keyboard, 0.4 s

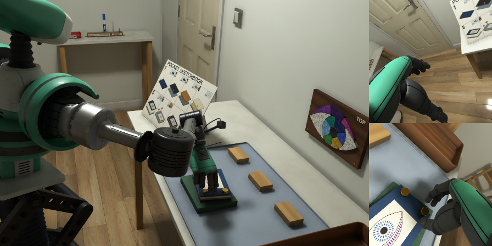R 92 690 913, -1 100 1, 39 1 -92, 31, tips 15 24 125, 24 70 125, 7 70 125, -10 41 66, -21 39 60. L -550 385 1505, 0 100 0, -69 0 -72, 96, tips 15 12 123, 21 -106 124, 4 -106 125, -13 -107 122, -28 -104 102. Base. Camera 771, 2 45 89, 100 -3 0

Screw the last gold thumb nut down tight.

R> f3 w1 q51 l1 x1
